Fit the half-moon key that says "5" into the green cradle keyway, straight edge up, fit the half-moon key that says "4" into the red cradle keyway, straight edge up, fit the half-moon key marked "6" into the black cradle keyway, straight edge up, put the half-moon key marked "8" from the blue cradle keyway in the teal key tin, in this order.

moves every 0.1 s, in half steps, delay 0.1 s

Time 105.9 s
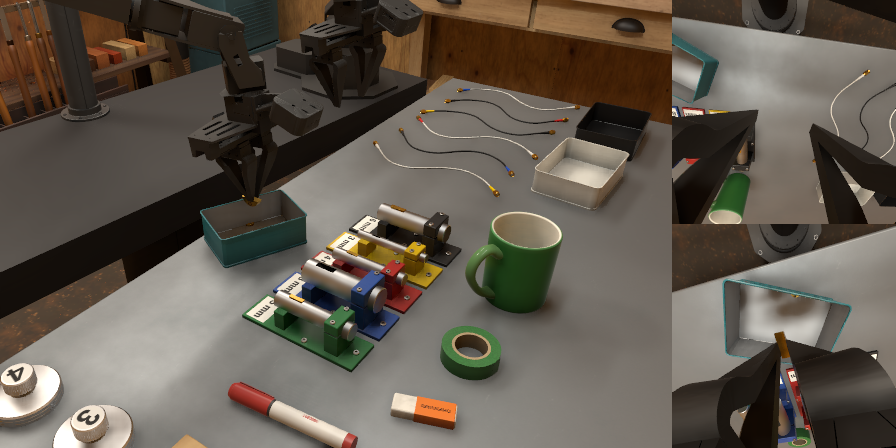C533 R474600428509600501553494585007 L505580464507600496570498572050

R502530505501500498500
R501546504
R501552504501502498500
R502546505
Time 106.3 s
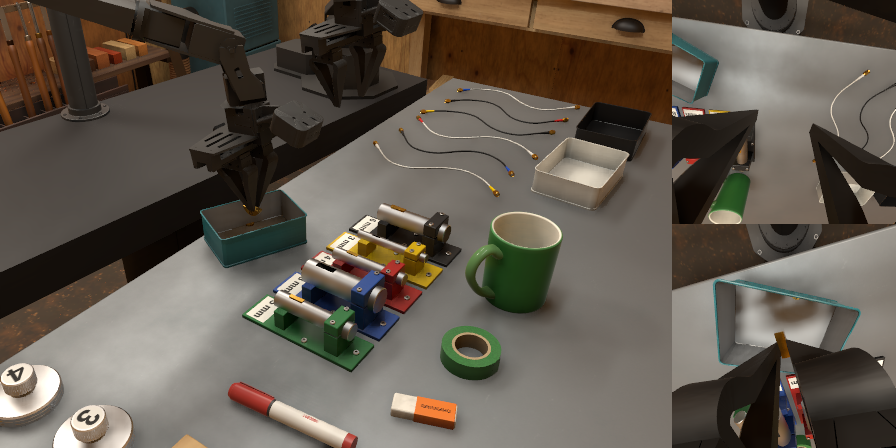C533 R473606428508600501553495585007 L505580464507600496570498572050

R504536506
R504524506
R504512506
R502506505
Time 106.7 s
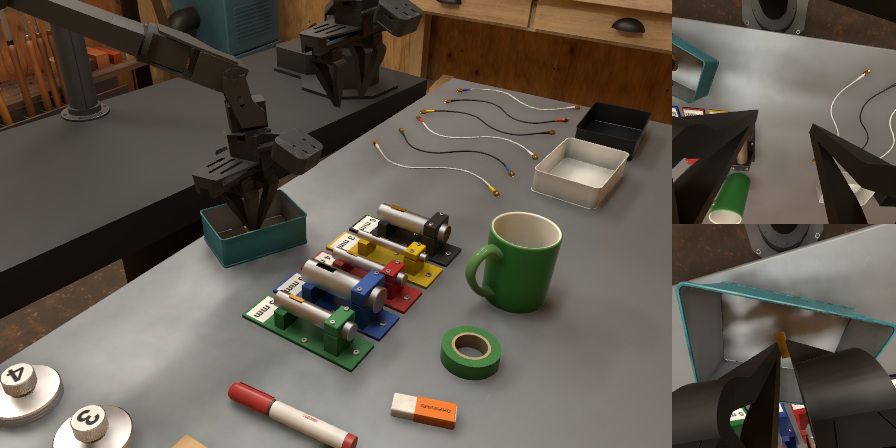C533 R474613428509600501553494584007 L505580464507600496570498572050

R502500505
R502498505499500497514
hold
hold
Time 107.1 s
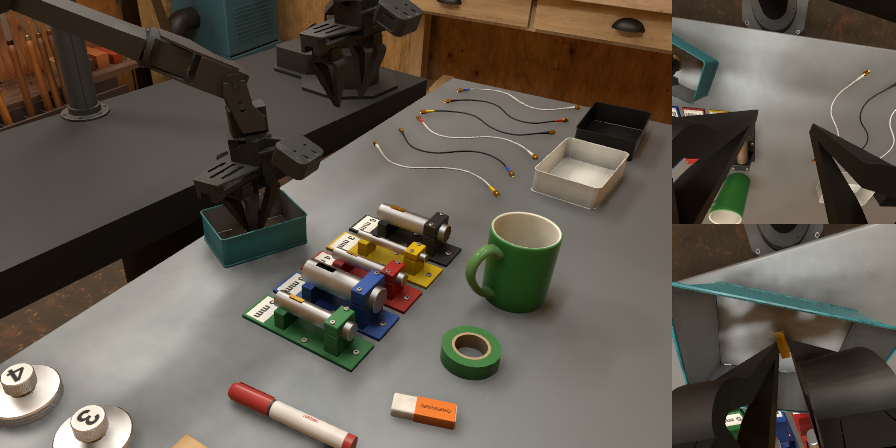C533 R474614428509600501554495584021 L505580464507600496570498572050

R502492507501500498500
hold
R502490505
hold
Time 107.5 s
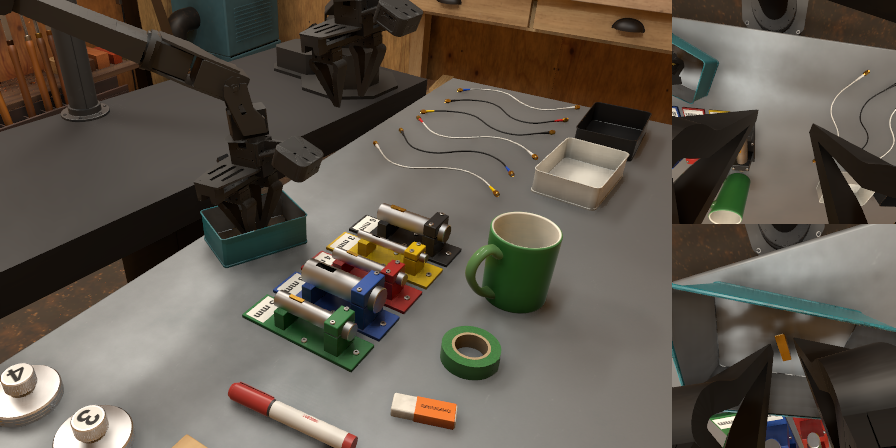C533 R474614428509600501554495584021 L505580464507600496570498572050

hold
hold
R508470507502500494500
R514450509503500491500
